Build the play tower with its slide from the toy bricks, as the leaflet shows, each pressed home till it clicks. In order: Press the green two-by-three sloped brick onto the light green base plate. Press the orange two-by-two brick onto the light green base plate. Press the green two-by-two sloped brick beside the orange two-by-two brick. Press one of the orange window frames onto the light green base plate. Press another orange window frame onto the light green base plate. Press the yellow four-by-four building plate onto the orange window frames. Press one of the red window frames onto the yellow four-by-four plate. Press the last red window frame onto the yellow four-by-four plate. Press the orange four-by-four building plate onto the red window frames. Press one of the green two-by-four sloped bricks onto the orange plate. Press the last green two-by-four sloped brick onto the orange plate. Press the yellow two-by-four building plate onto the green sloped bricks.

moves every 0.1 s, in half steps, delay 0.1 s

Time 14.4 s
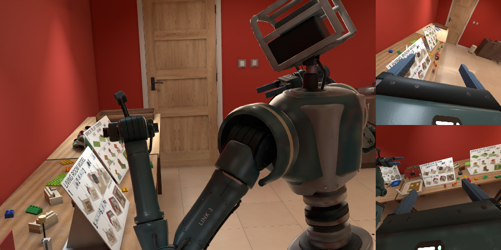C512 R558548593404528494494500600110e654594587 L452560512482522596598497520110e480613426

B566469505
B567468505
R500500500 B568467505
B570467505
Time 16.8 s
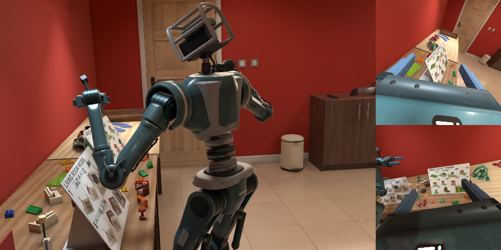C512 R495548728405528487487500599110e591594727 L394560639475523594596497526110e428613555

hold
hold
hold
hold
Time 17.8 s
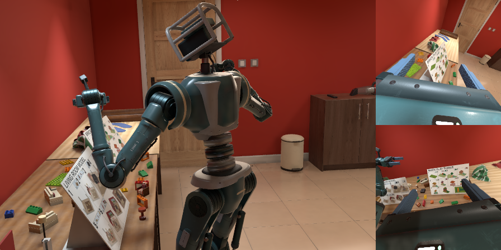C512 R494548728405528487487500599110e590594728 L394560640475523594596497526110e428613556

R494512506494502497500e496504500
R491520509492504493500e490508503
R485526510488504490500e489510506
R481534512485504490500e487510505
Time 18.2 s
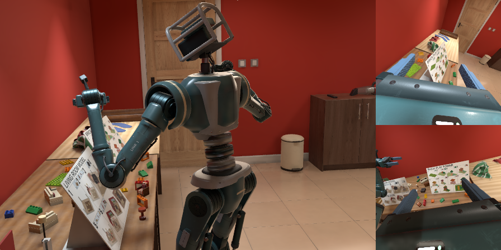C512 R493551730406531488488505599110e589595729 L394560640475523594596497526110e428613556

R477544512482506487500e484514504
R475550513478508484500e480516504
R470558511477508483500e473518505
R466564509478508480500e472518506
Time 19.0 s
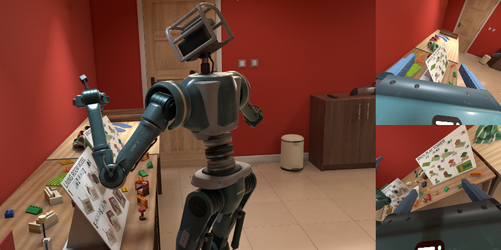C512 R480576733415551485506536593110e579602731 L394560640475523594596497526110e428613556

R459584483480512467500e458514511
R459586479483512468500e455514510
R461586473485512467500e453512509
R464586470489512467500e450512508
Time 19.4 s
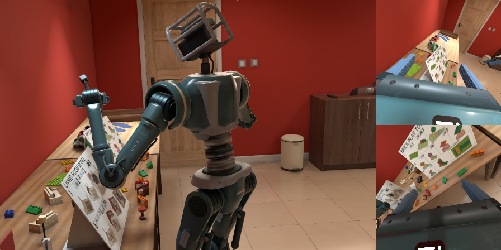C512 R471594730428567484523545586110e570605733 L394560640475523594596497526110e428613556

R467582468494512467500e451508510
R472578468498514467500e451504510
R475574466501514468500e451502510
R480568467505512470500e453500509
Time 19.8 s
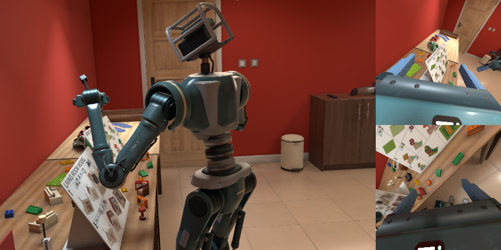C512 R465612724444582488542541581110e560607735 L394560640475523594596497526110e428613556

R485564472508512473500e455500508
R489556474513512477500e456498507
R491550478514512479500e458496506
R494544480516512483500e460494505
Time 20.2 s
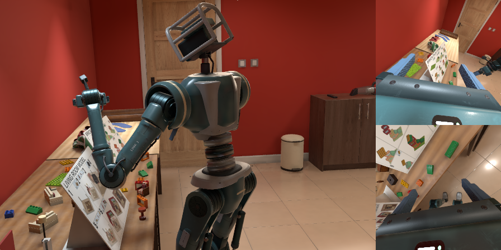C512 R462625718460592498556526579110e550607736 L394560640475523594596497526110e428613556

R494540485517510484500e464492505
R496534488517508489500e469492505
R498528492516508492500e471492504
R502522495514508493500e475494504
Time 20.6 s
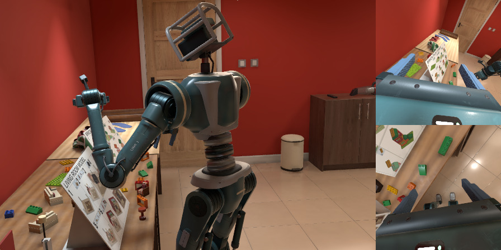C512 R461633715471595514565509576110e541605738 L394560640475523594596497526110e428613556

R500518496512506493500e479494502
R499514498512504496500e483494502
R499510498508504498500e489496501
R500504500504502498500e494498501
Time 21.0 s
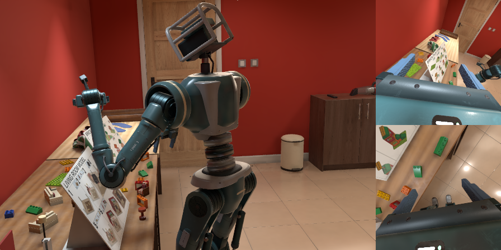C512 R461637715474594522568501574110e537604738 L394560640475523594596497526110e428613556

R500502500502500499500e496498500
hold
hold
R499500498500500500460
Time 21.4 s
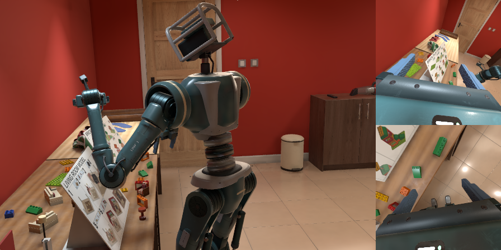C512 R461637715475594523568500573110e537604738 L394560640475523594596497526110e428613556

R487508493500504500460e485496501
R473516487500506500460e464490501
R453526480500510500460e442486497
R438536472500514500468e427498482
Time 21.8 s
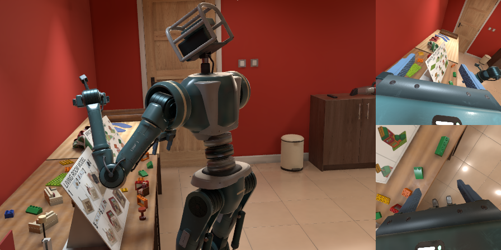C512 R456640712476594524571500570080e530602738 L394560640475523594596497526110e428613556

R425542465500518500500e416500470
R421546462500518500500e414500462
R430542469500516500500e428504461
R444540480500512500500
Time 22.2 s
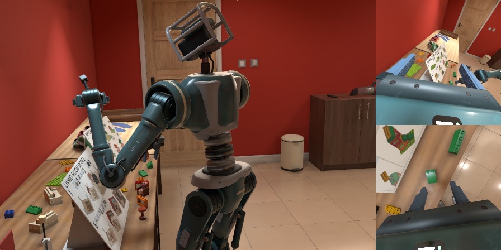C512 R440649706480594527579499561057e513603731 L393560640475523594596497526110e428613556

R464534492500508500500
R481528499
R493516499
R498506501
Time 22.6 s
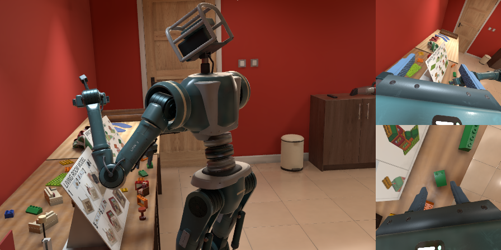C512 R435655705481594528581499558057e509605727 L394560640475523594596497526110e428613556

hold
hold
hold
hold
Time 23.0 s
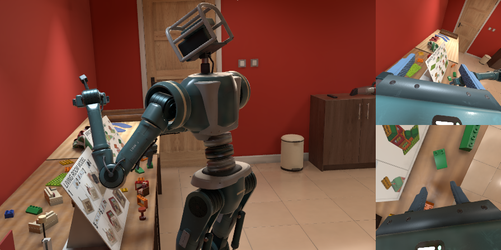C512 R435655705481594528581499558057e509605727 L394560640475523594596497526110e428613556

hold
R497502511
R494502523
R492504536500502500500
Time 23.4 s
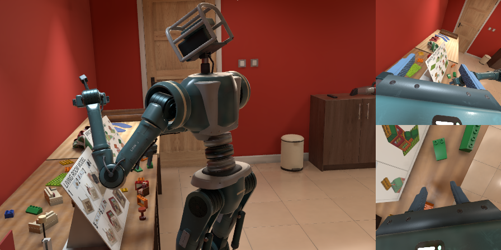C512 R435655706481594528581499558057e510604727 L394560640475523594596497526110e428613556

R491504539
R492504532
R493502524
hold
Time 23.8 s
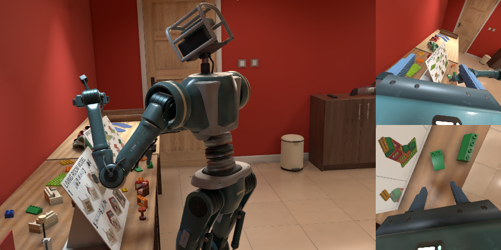C512 R433656713481594528582500558057e511603729 L394560640475523594596497526110e428613556

R498500505
hold
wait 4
R494500514
R486500530
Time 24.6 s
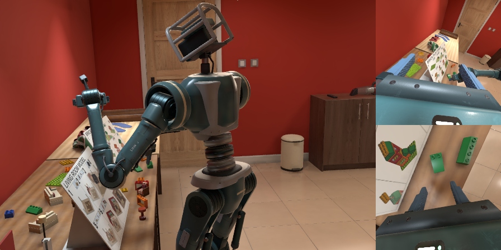C512 R433656714481594528582500558057e511603729 L394560640475523594596497526110e428613556

R479500545
R476500549
R479500543
R486500530
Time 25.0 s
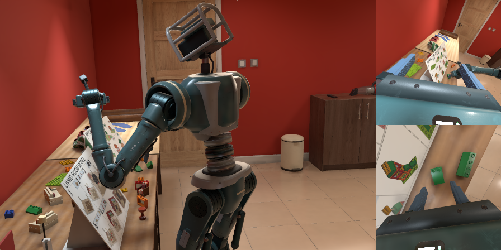C512 R428656724481594528582500557057e510601730 L394560640475523594596497526110e428613556

R492498515
R497498506
hold
hold
hold
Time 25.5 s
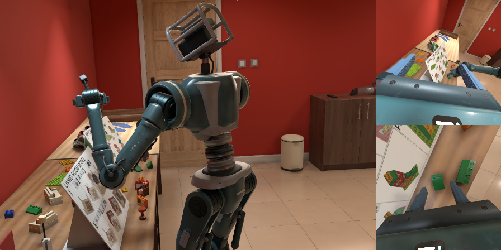C512 R427656727481594528582500557057e509600730 L394560640475523594596497526110e428613556

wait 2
R497514504500502500488
R492528506
R491538509
R489536510
R493528508
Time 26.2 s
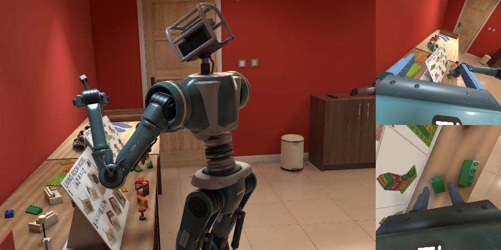C512 R426661728481594528582500557045e508601729 L394560640475523594596497526110e428613556

R496520505
hold
R498504501
hold
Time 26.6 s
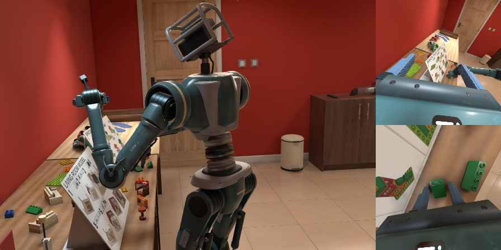C512 R425665729481594528582500557045e507602727 L394560640475523594596497526110e428613556

hold
R500498500500500500460
R500498500500500500460
R500500500500500500461
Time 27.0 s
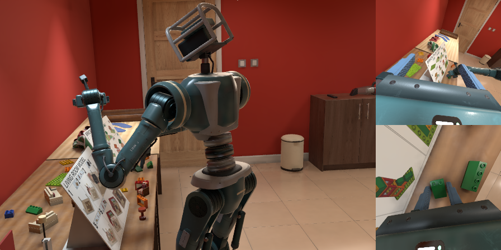C512 R424665729481594528582500557031e507602727 L394560640475523594596497526110e428613556

hold
hold
hold
R500488500
R500472500
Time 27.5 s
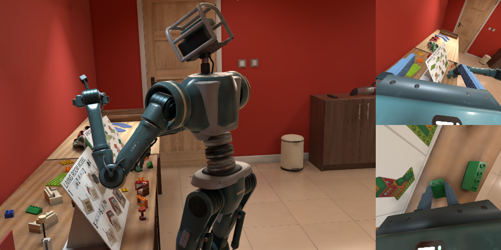C512 R425664729481594528582500557030e507602727 L394560640475523594596497526110e428613556

R501452502
R501438502
R501424502
R501418502
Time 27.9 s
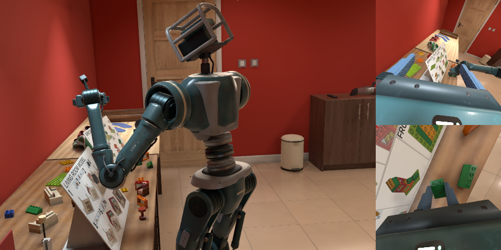C512 R425654729481594528582500557030e507599730 L394560640475523594596497526110e428613556

R500424500
R498434501
R500450500
R499460503
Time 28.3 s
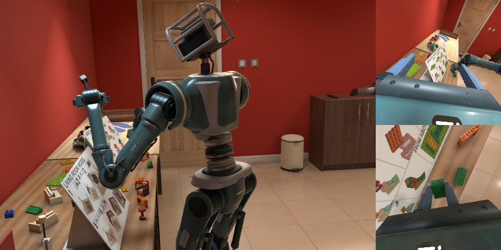C512 R424638729481594528582500557030e506592733 L394560640475523594596497526110e428613556

R501480502
R500492500
hold
hold
hold
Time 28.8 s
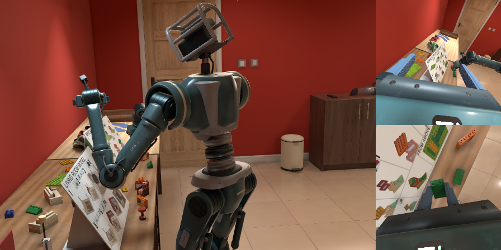C512 R425635729481594528582500557030e506591734 L394560640475523594596497526110e428613556

hold
B500499502
B499497506
B498494511
B498492515
B498489519
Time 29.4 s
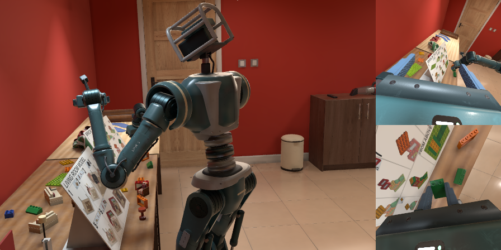C512 R424635728480594528581500558030e505591734 L394560639474523594596497528110e430613555

B497487524
B496484528
B496482532
B496480536
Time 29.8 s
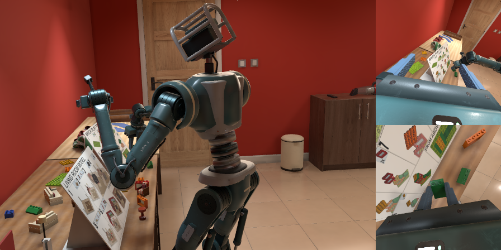C512 R421635725479594526577500563030e502591737 L398560634467523592594497534110e439613553

B495478540
B494476543
B494474547
B494472551
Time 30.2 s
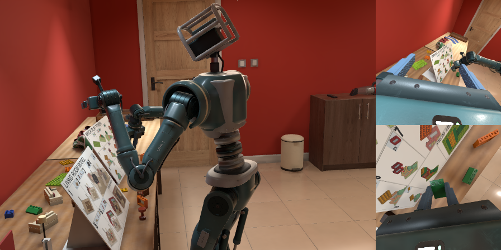C512 R417635718475594523569500573030e495591741 L406560624456522587589497546110e459613550

B494470554
B494468558
B494467560
B493465563
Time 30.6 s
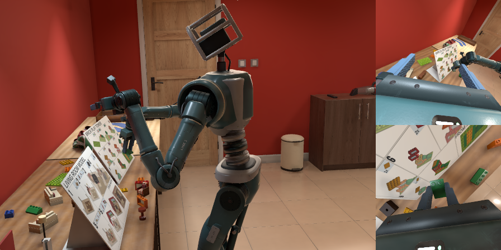C512 R413635709472594519556500583030e486591744 L417560615442522579580497560110e483613549

B493464565
B493462567
B493461570
B492460572
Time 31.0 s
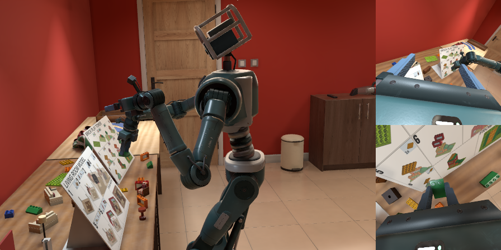C512 R411635700469594514542500591030e478591745 L430560607430522568569497572110e502613553

B492460573
B492459574
B492458576
B492457576
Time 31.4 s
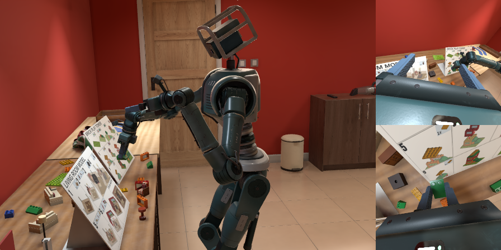C512 R410635686467594507521500598030e467591745 L449560600417522552553497585110e531613562

B493457577
B493457577
B492458576
B492457576
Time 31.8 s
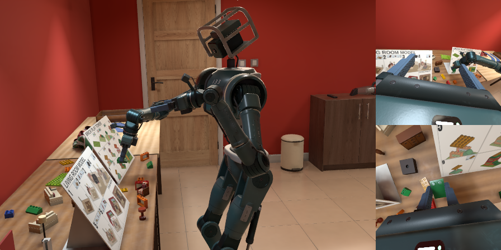C512 R412635673466594500499500600030e454591743 L469560597408522532532497595110e557613578

B492458576
B492458576
B492459574
B493459573
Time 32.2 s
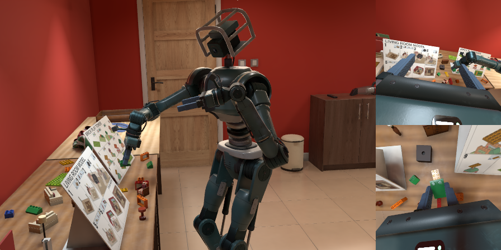C512 R418635661467594492477500597030e443591738 L490560599403522511511497599110e580613600

B493460571
B493462570
B492462568
B493464566
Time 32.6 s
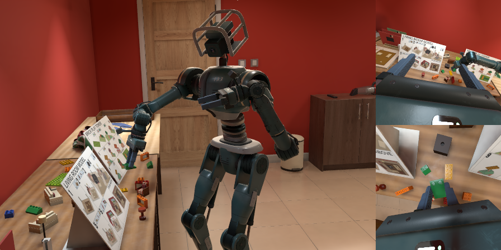C512 R425635650469594486458500591030e434591731 L508560605403523491490497599110e596613625

B493465563
B494467560
B493468558
B494470554
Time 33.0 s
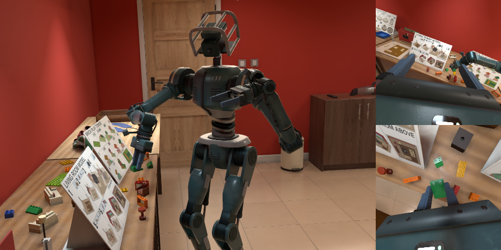C512 R433635642472594480442500581030e427591723 L523560613406522473472497596110e606613649

B494471551
B494473548
B495476544
B495478541
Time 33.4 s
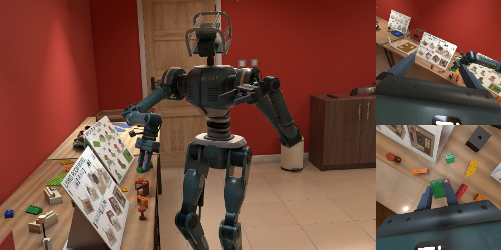C512 R441635637476594476430500571030e422591716 L534560622411523459458497591110e611613670

B496480537
B496482533
B496484528
B496486524
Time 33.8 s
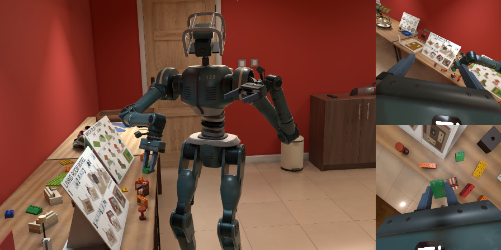C512 R447635634478594474423500563030e420591710 L541560629416522450448497585110e612613685

B497489520
B498492515
B499494511
B499497506
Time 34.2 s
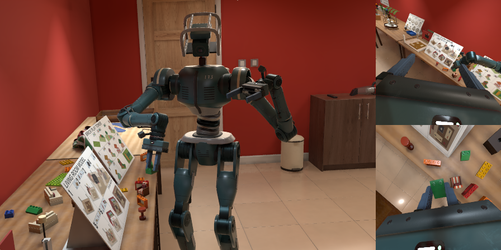C512 R450635632480594472419500558030e418591707 L545560634420523445443497582110e612613694

hold
hold
hold
hold
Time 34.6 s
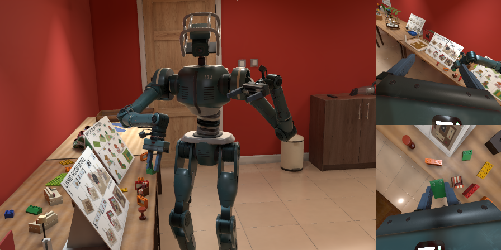C512 R451635632480594472418500558030e418591707 L545560634420523444442497581110e612613695

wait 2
E496502
E477511
E446525
E411542
